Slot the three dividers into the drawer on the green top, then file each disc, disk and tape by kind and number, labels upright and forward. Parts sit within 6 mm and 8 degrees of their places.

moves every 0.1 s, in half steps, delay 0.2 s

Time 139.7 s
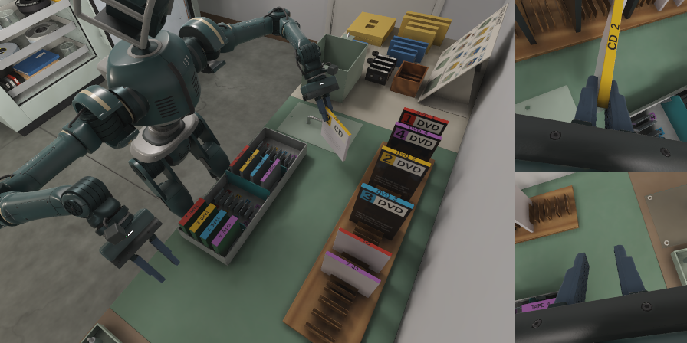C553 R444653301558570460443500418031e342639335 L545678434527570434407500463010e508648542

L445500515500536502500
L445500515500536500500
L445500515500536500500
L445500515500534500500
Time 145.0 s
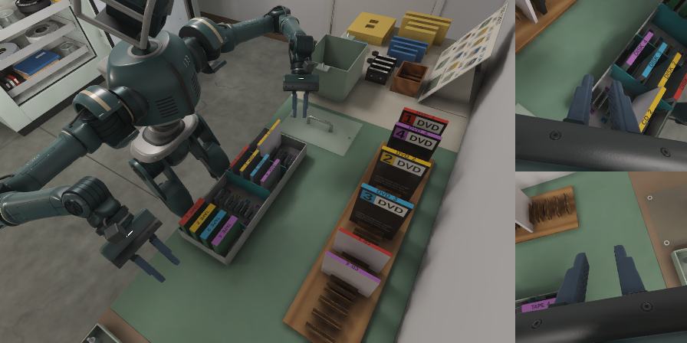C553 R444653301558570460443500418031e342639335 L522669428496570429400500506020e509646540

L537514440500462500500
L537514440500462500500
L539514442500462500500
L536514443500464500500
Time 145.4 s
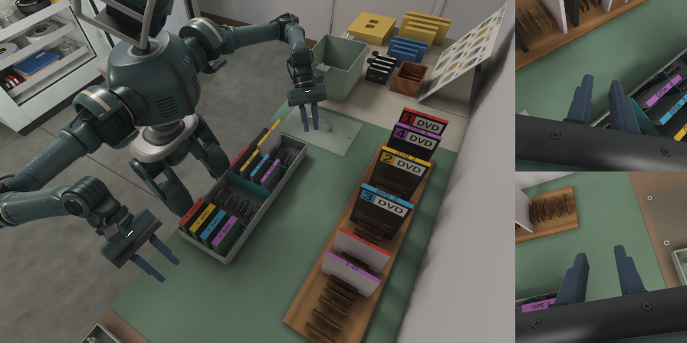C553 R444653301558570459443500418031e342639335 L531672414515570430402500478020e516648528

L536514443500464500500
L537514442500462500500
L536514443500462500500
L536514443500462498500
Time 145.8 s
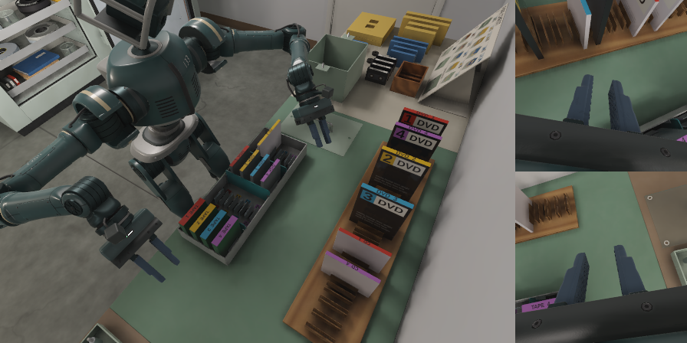C553 R444653301558570459443500418031e342639335 L539674402533570437412499452020e521650512

L536514443500462498500e499498414
L536514445500464500500
L538518446500466500500
L542528447500468500500
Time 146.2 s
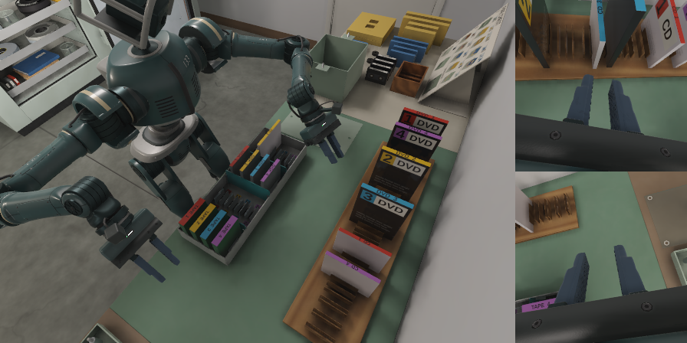C553 R444653300558570459443500418031e342639335 L548677389550570449429499429020e522651493

L539532454500476500500
L530532471
L519524487500496500500
L509512497
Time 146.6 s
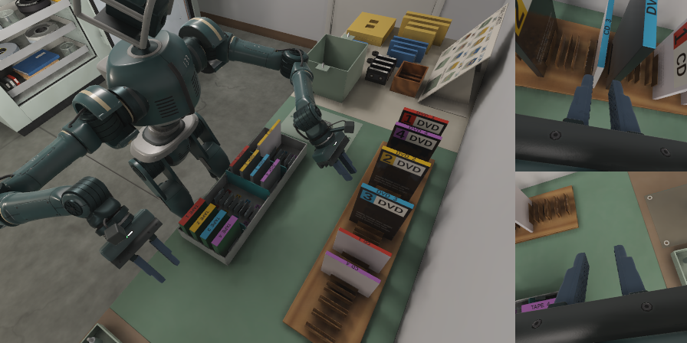C553 R444653300558570460443500418031e342639335 L556683378559570460445498416020e519652475

hold
hold
hold
L511512494
L521526485
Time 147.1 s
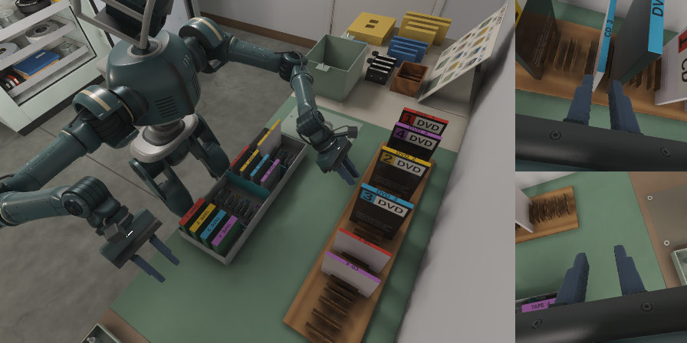C553 R444653301558570460443500418031e342639335 L558685377559570461446498416020e518653473

L526534480
L530534481
L530534481
L525532482
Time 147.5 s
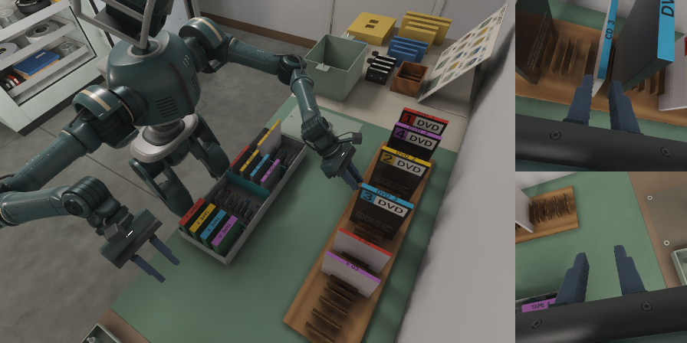C553 R444653300558570460443500418031e342639335 L562690375559571461446498416020e517655470

L521528485
L518522489
L511512494
hold
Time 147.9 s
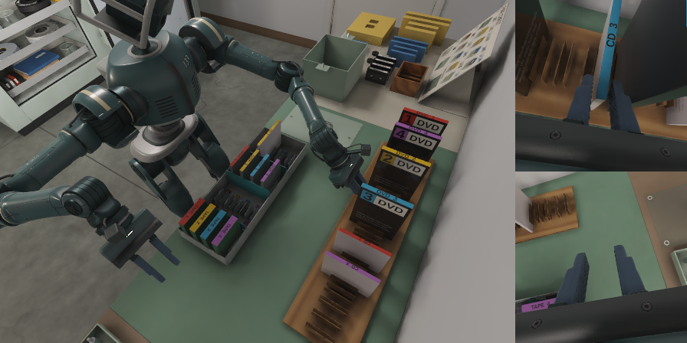C553 R444653300558570460443500418031e342639335 L568698371559571461446498416020e513657463

hold
L500500500500500498480
hold
hold
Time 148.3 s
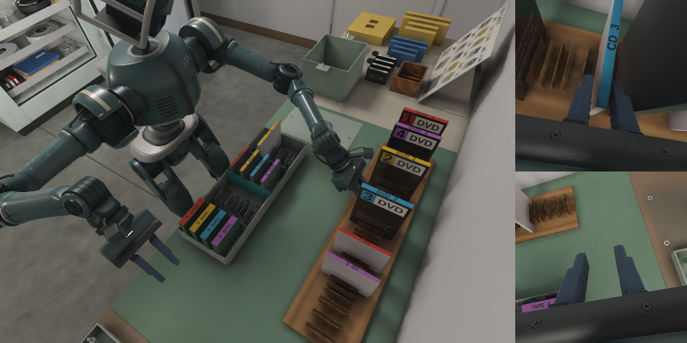C553 R444653301558570460443500418031e342639335 L569698370559571461446498416020e513657463

hold
hold
hold
L493480503
L486458510
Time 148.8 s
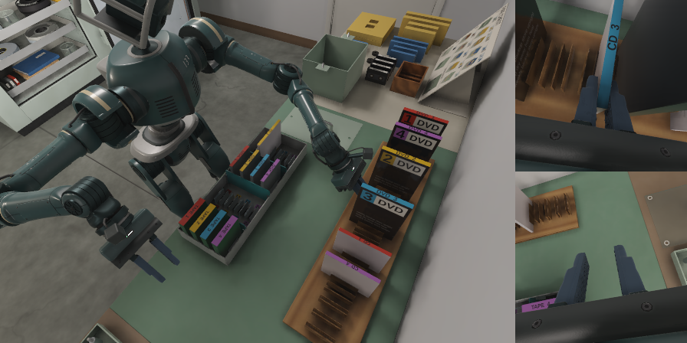C553 R444653301558570460443500418031e342639335 L569699370560570461446499416010e513657463

L468442523
L447444537
L430454549
L424468553500504502500
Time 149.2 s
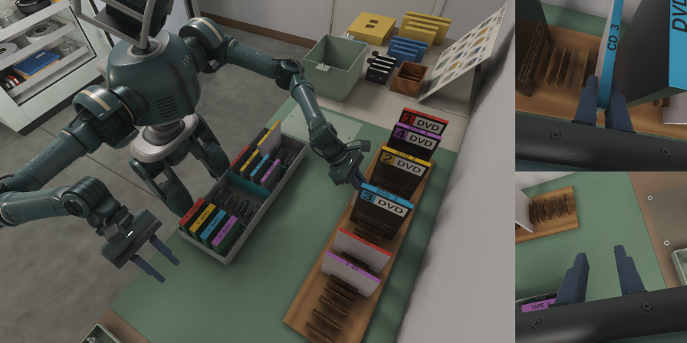C553 R444653300558570460443500418031e342639335 L565691373560570461446499416010e516655467

L422476559500512502500
L430480563502520500500e519492578
L447482556502528500500
L463486546500534500500
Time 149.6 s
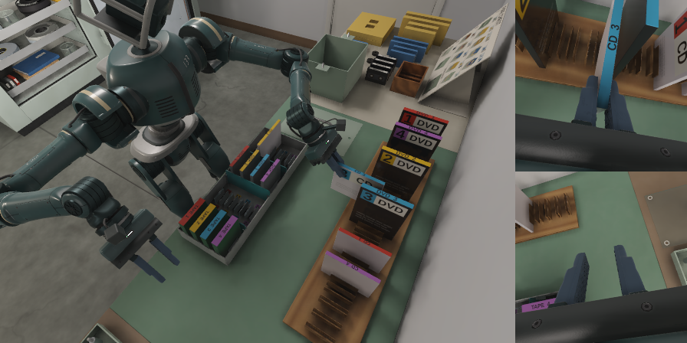C553 R444653300559570460443500418031e342639335 L549682384558570458442498418010e520653481

L472488542500536500500
L475488540500536500500
L475486540500536500500
L475488540500536500500
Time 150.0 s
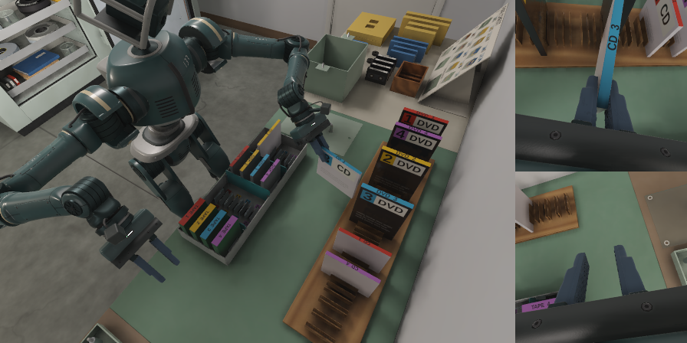C553 R444653300558570460443500418031e342639335 L539679395547570446425499434010e522652498

L475488540500534500500
L474486542500534500500
L474486542500536500500
L474486542500536500500
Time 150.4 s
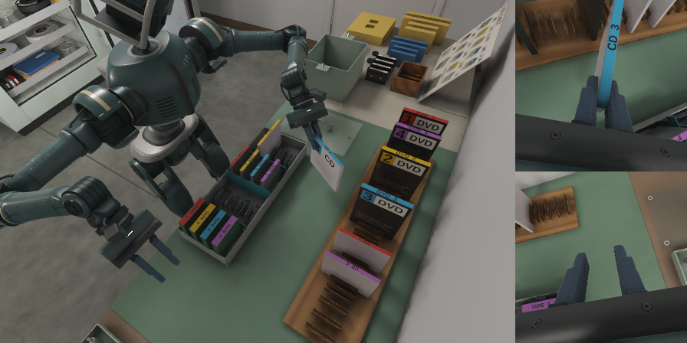C553 R444653300558570460443500418031e342639335 L533676404531570435410500457010e521650513

L474488542500536500500
L474488544500536500500
L474488544500534500500
L474488544500534500500
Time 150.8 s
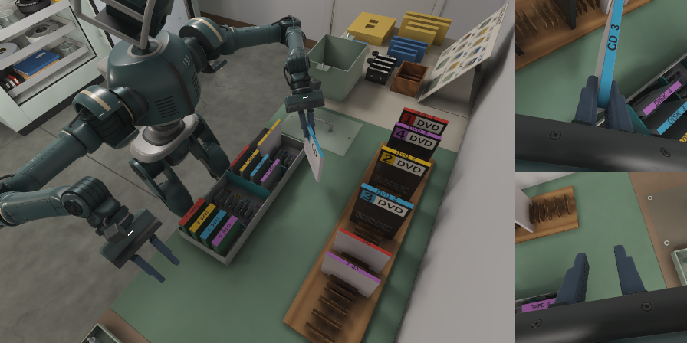C553 R444653300558570460443500418031e342639335 L527673413512570429401500483010e517648525

L474486544500536500500
L474486546500536500500
L474488546500536500500
L474490546500536500500
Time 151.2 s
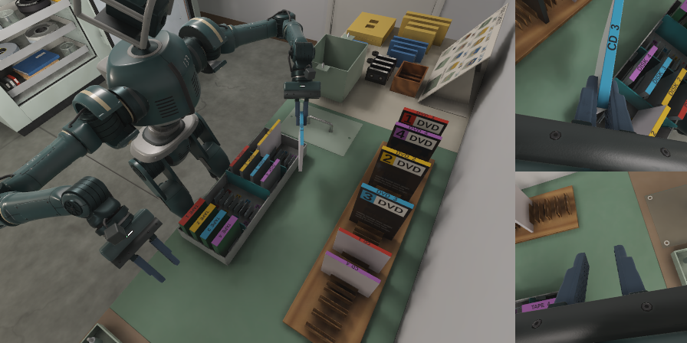C553 R444653301558570460443500418031e342639335 L521670423493570429400501510010e513647534

L474490546500536500500
L474496544500534500500
L479522539500530500500e489496516
L482546531500524500500
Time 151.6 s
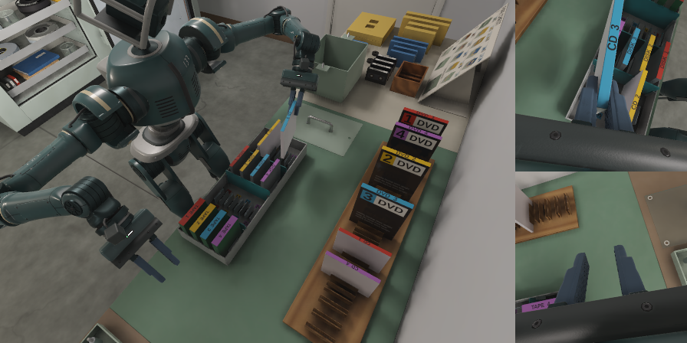C553 R444653300558570460443500418031e342639335 L515668433474570433407501537010e509647540

L491550519500514500500
L497540508
L500520502
hold
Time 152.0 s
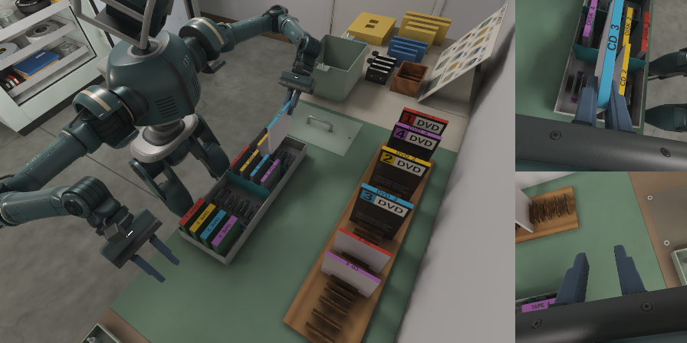C553 R444653301558570460443500418031e342639335 L511675440463570439415501553010e507647543

L500500500
hold
L500502500
L500510500500500502500
L500518500
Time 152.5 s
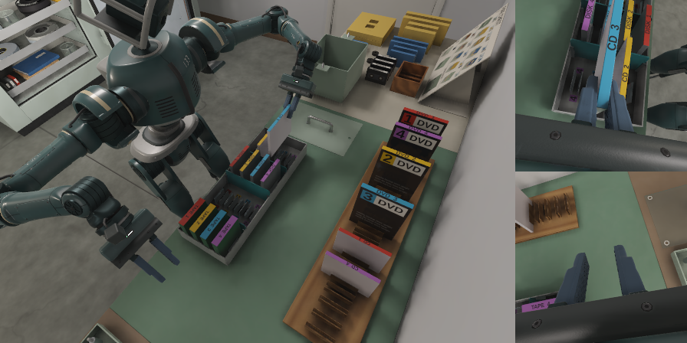C553 R444653301558570460443500418031e342639335 L511678440463570439415501553010e507647544

L500518500
L500516500
L498518498
L497520495
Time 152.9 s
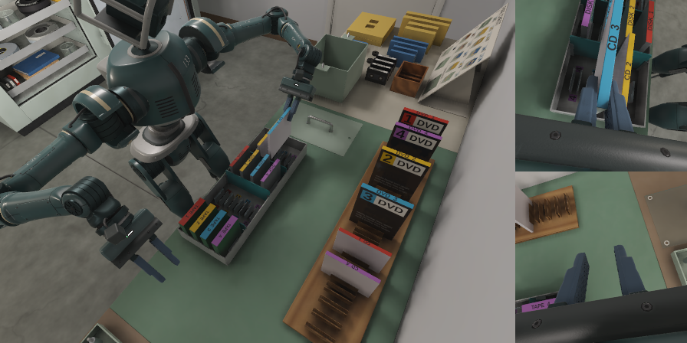C553 R444653301558570460443500418031e342639335 L511682440462570439415500553010e506648544

L497522495
L498524500
L500526502
L502530502
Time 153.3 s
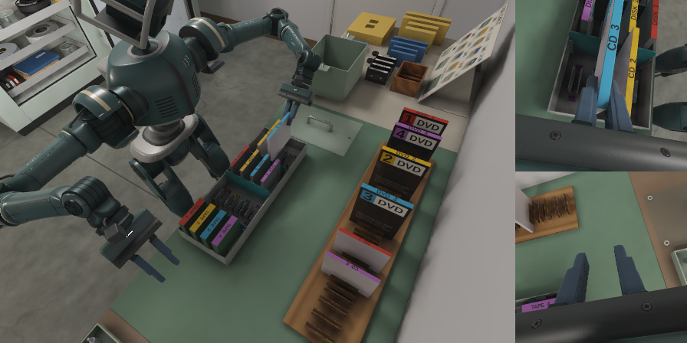C553 R444653300558570460443500418031e342639335 L510686439462570439415500553010e507649543

L502532500
L500532500
L500534500
L502534500
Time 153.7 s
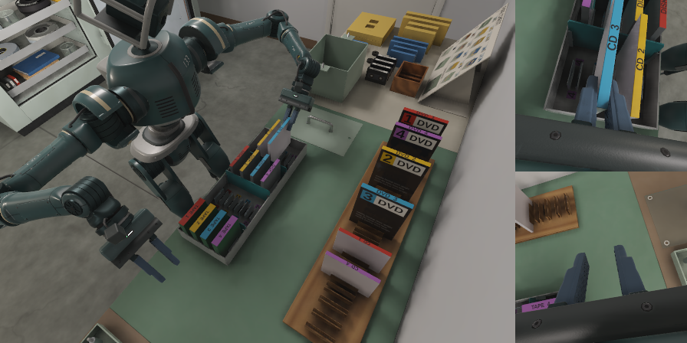C553 R444653301558570460443500418031e342639335 L511693439462570439415500553010e506651543

L500526500
L500514500
hold
hold
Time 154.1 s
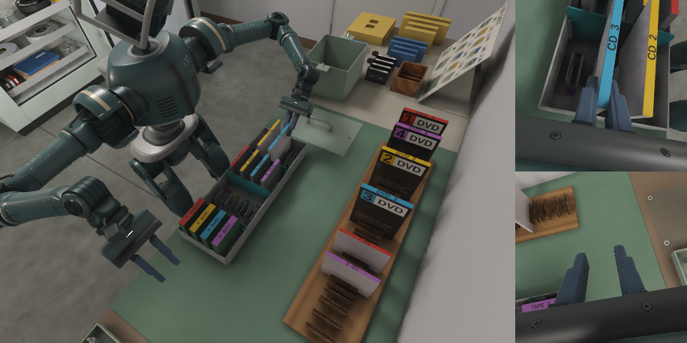C553 R444653301558570460443500418031e342639335 L511699439462570439415500553010e506653543

hold
R521508510500500500489 L500504500500500500510
R545516520 L502502502
R570524531 L510486514
R587530538 L520466526
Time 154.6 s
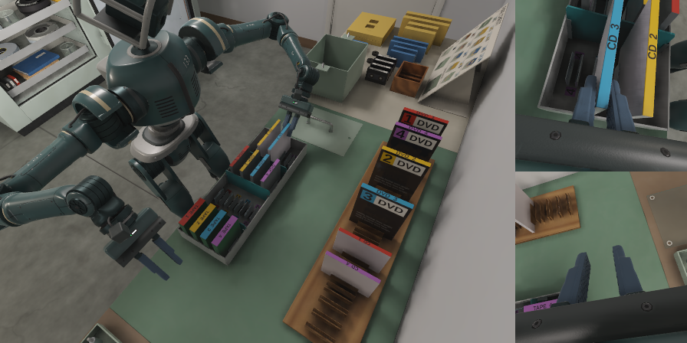C553 R447654302559570460443500418023e343639334 L511700439462570439415500553018e506653543

R592532541 L530450536500492500500
R596532541500498500500 L538440537500482500500
R596532543e593500478 L536444525500474500500
R596532543e596500485 L532454512500466500500
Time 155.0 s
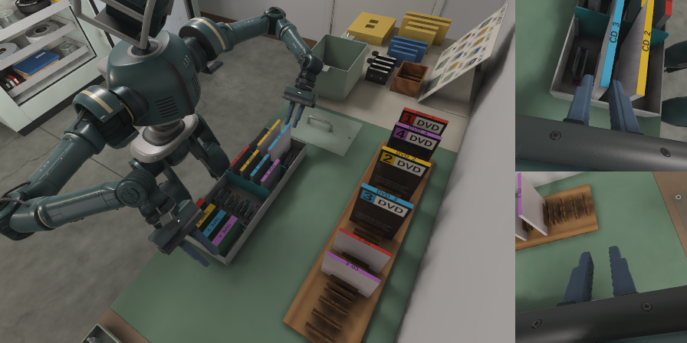C553 R466660311558571460443500418020e359638328 L516691446465570437413501549020e504650547

R594534543e597504491 L533460506500464500500
R594534543e596508499 L533462506500464500510
R594532541e599510505 L533460506500464500500
R594532541e600510512 L533460508500464500500
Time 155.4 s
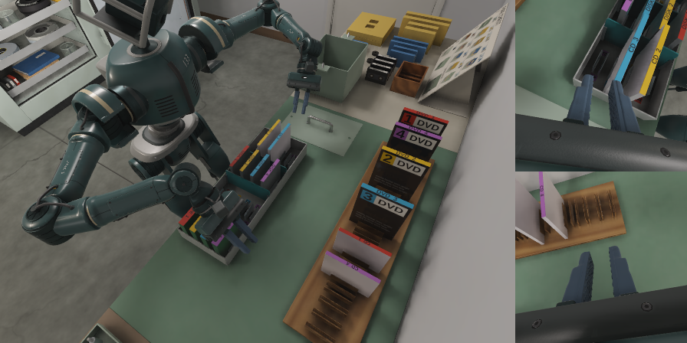C553 R487668321558571460444500417020e380639324 L523681449482570431403501526020e499644553

R594532543500498500500e596510519 L531462508500462500500
R594532543e595514527 L531464508500462500500
R594532541e595516535 L533466508500464500500
R594532541e588512540 L533466508500464500500
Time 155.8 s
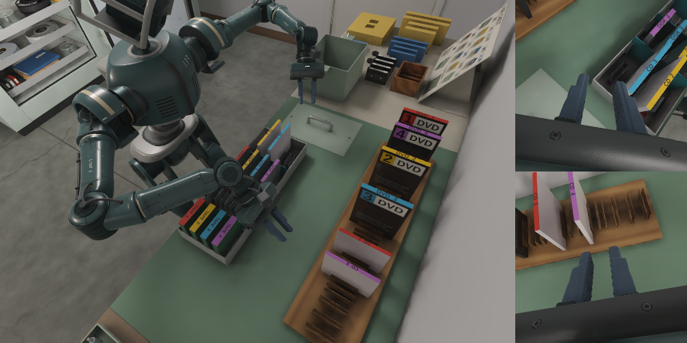C553 R509675331558571461444500417020e403641328 L530673451502570429400500497030e495641556

R590530540 L533470510500464500500
R583526537 L532472512500464500500
R564518528 L533472510500464500500
R542514518 L531472510500462500500
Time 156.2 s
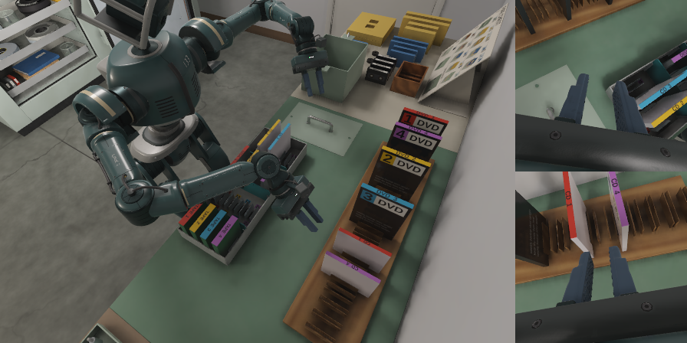C553 R529682340558571461444500417020e423644337 L538665453522570432405500470030e494640557

R519506505 L530474511500462500500
R504502501500498498500 L530476511500464500500
L530478511500464500500
L530478511500462500500
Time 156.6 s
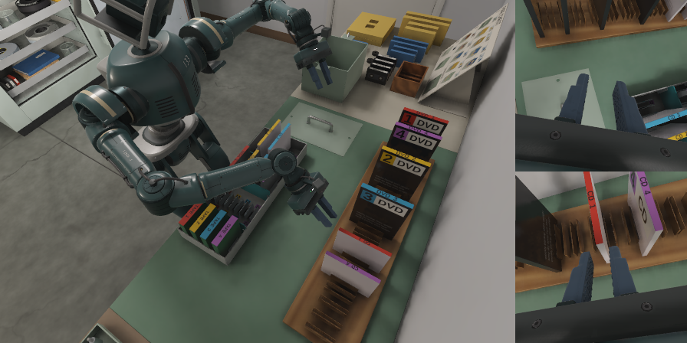C553 R537685344559571461445500417020e432646344 L545659456542570442419500441030e496641555

L530478511500464500500
L528480511500468500500
L521484510500476500500
L513490506500484500500
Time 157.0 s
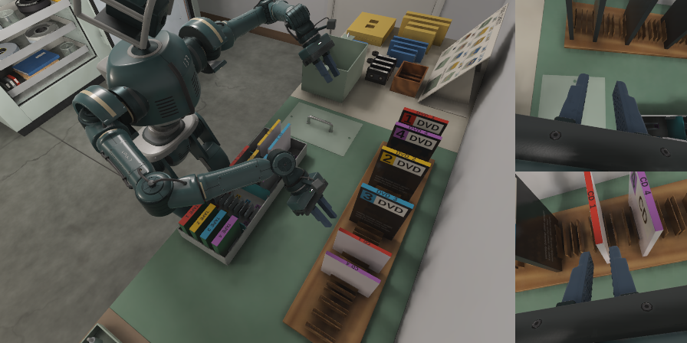C553 R536685344559570461445500417020e432646344 L551654458554570454435500424030e500641552

L506496503500492500500
hold
hold
hold
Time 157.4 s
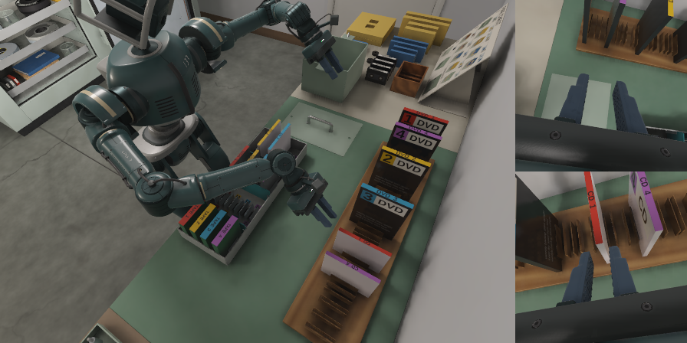C553 R536685344559570461445500417020e432646344 L554653460559570460444499417030e502642549

R512512492
R523524486
R527532483 L500500500
R527534483
R528536481
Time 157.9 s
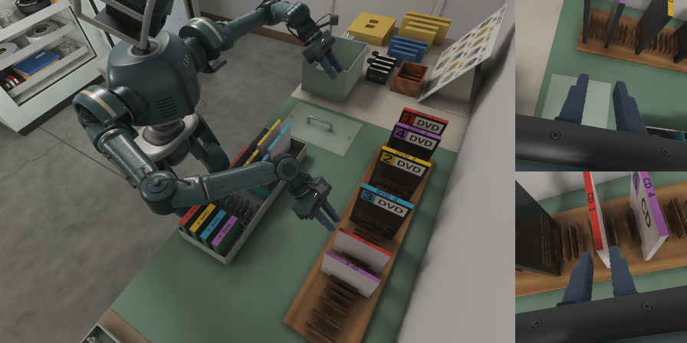C553 R540688342559571461445500417020e433647346 L553653460559570459444499417030e502642549

R527534483
R523528484
R517520487498500500500
R509512494
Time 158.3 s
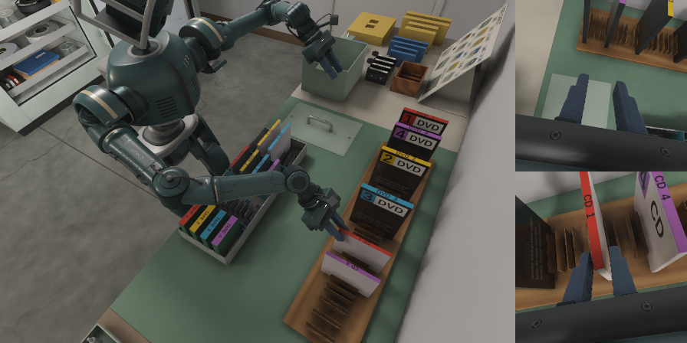C553 R546696338559571461445500417020e438651351 L553653460559570459444500417030e502642549

hold
hold
R500498500500500500480
hold
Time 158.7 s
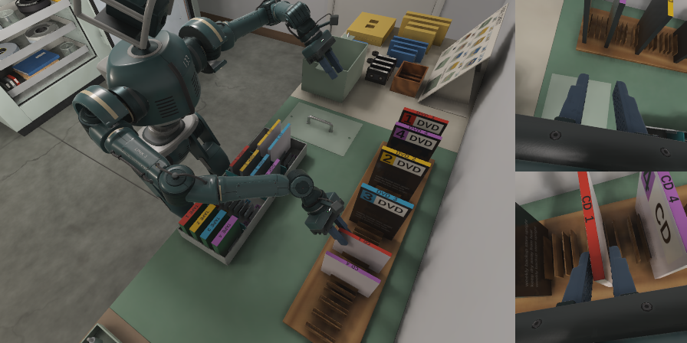C553 R548698337559570461445500417020e440652354 L553653460559570459444499417030e502642549

R500500500
hold
hold
hold
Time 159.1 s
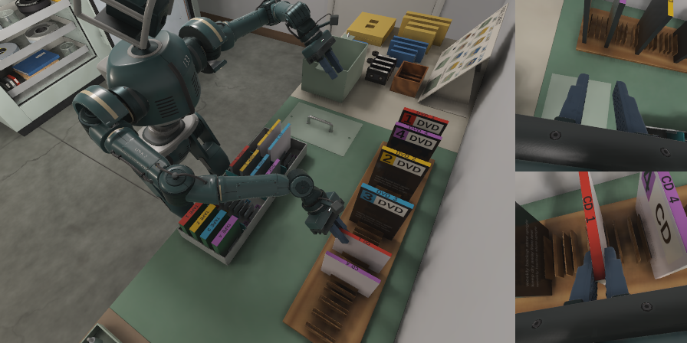C553 R548698337559570461445500416010e440652354 L553653460559570459444499417030e502642549

R493480503
R486458508
R472436519500492500500
R455426535500484500500
R440432550500478500500
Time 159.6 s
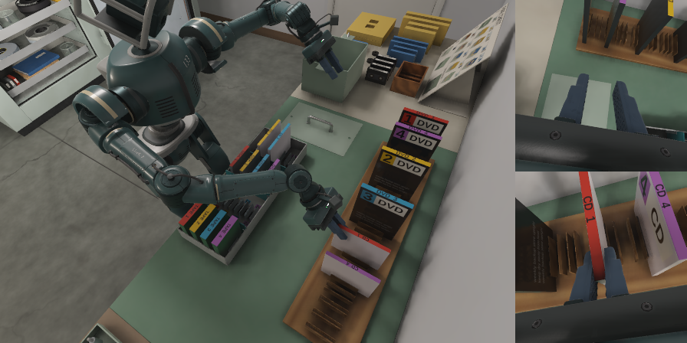C553 R546692338559571461446500416010e439650352 L553653460559570459444499417030e502642549

R437446560500472500500
R441458569500466500500e441480457
R448466576500462500500e451478467
R453474579502462500500 Le502496502
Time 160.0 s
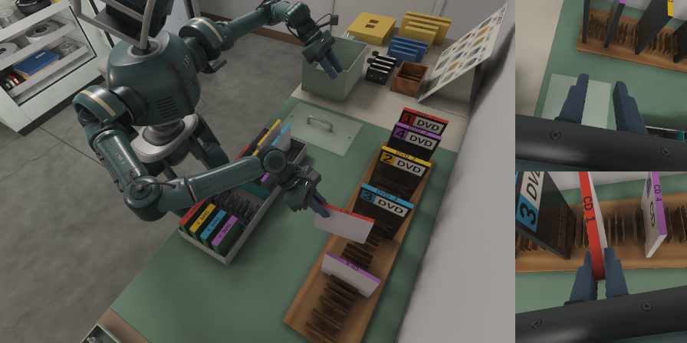C553 R533678349566570473462500407010e427644340 L553653460559570459444499417030e502642549

R459480580502464500500
R462480579500464500500
R462480579500462500500
R459480580500462500500
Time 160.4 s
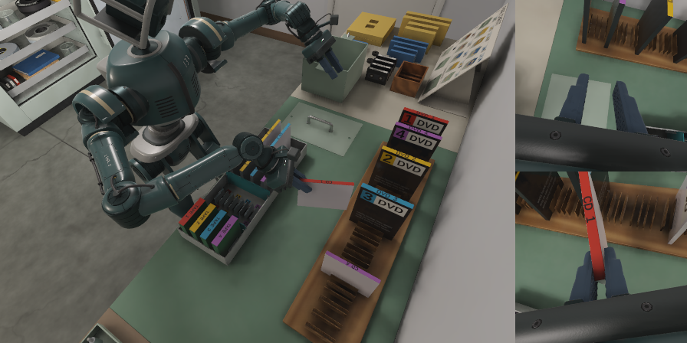C553 R522673366571570492489500401010e418641334 L553652460559570459444499417030e502641549

R460482578500464500500
R460480578500464500500
R460482578500464500500
R458482578502464500500
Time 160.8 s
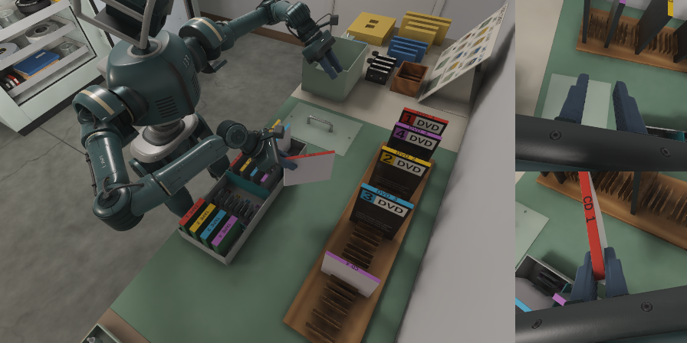C553 R513669383570570511517499401010e414640332 L553653460559570459444499417030e502641549

R458480578502464500500
R458480578500464500500
R458482578500462500500e508490503
R456482576500464500500e511488506
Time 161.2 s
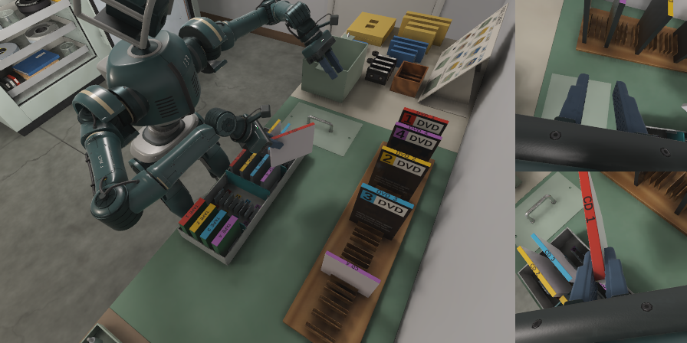C553 R503665400564570530543500410010e414639332 L553653460559570459444499417030e502641549

R456482576500464500500e517490509
R456482576500464500500
R457486574502464500500
R457508574502466500500
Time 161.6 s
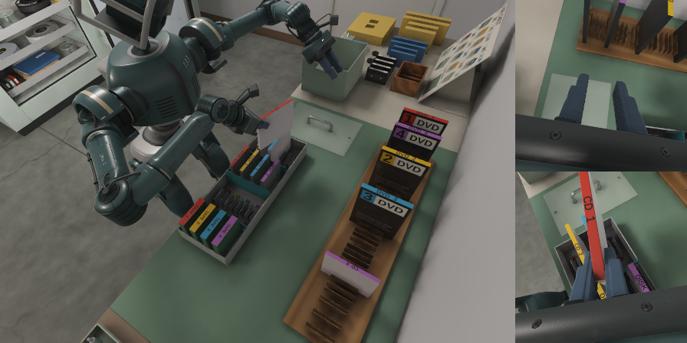C553 R493661417553571547567499426010e417637334 L553653460559570459444499417030e502642549

R460534566500470500500
R472562544500478500500
R488578520
R497566506502496500500
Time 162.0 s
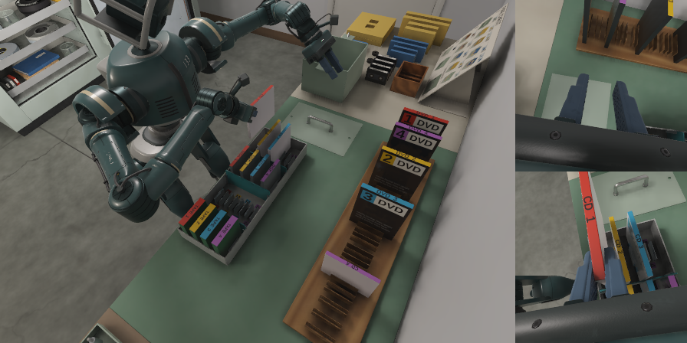C553 R484665432540571558583499444010e422639337 L553653460559570459444499417030e502641549

R498546500
R500522498 L500500500
hold
R500500500
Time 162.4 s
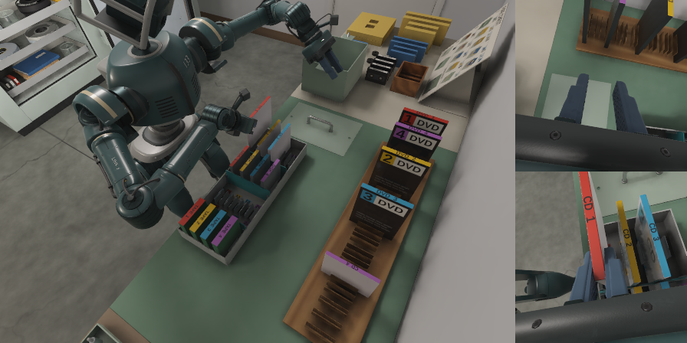C553 R483678433538571560584500447010e422648337 L553653460559570459444499417030e502641549

hold
R500502500
R500510500
R500518500
R500518500
R500516500
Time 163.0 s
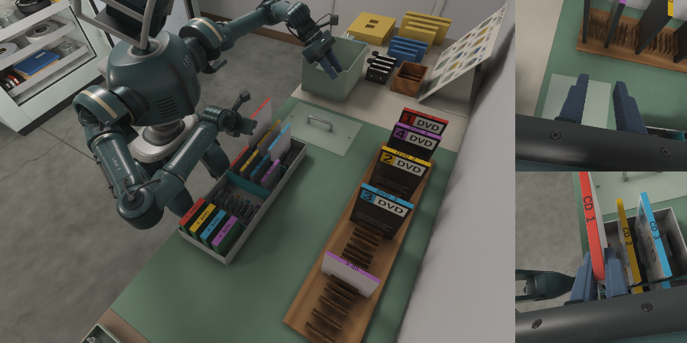C553 R483679433538571560584500446010e422649337 L553653460559570459444499417030e502641549

R498516498
R497520495
R496522497
R498524500
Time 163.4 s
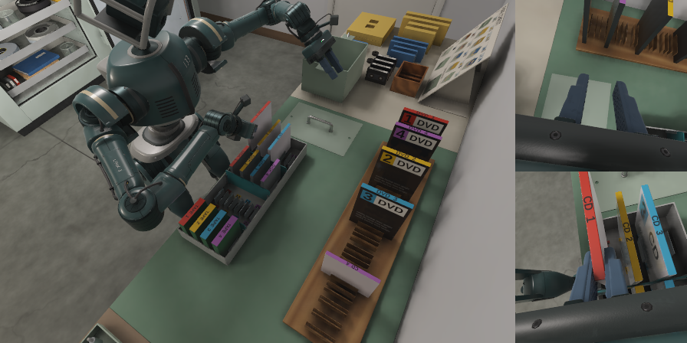C553 R483683433538571560584500446010e421651337 L553653460559570459444499417030e502641549

R500528500e498510502
R502530500e498512502
R502532500e498514502
R500532502
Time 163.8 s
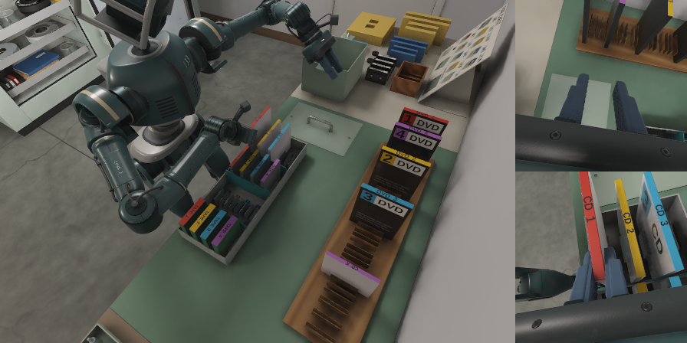C553 R483690432538571560584500446010e420655337 L553652460559570459444499417030e502641549

R498534500
R500534498
R500524500
R500514500
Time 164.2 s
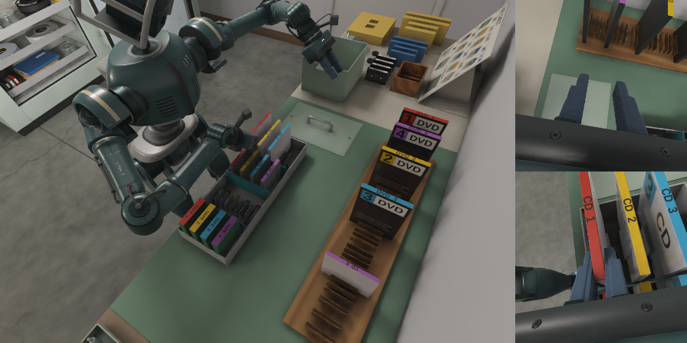C553 R483696433538571560584500446010e420658337 L553653460559570459444499417030e502641549

hold
hold
R500502500500500500510
hold
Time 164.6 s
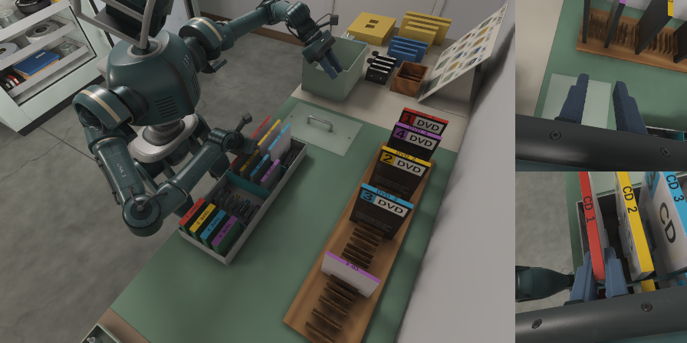C553 R483700432538571560584500446010e419660338 L553652460559570459444499417030e502641549

R500502500
hold
R495492493
R487478481
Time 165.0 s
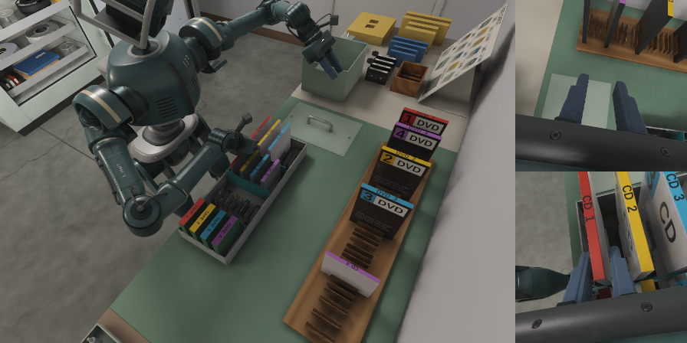C553 R483700432538571560584500446020e419660338 L553653460559570459444499417030e502641549

R481456468500502500500
R479434456500504500500
R490418454500510500500
R505408458500514500500e477440482
